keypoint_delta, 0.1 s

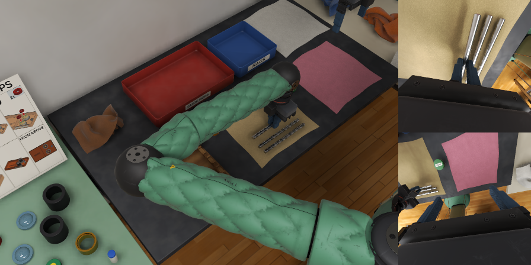R 455 804 1008, 0 100 0, 78 0 62, 110. L 239 1049 805, 0 100 -1, 62 0 -79, 11. Base. Camera 1091, 0 81 59, 100 0 0

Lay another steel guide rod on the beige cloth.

R500500500 L507517504494501510507501493 B500500500
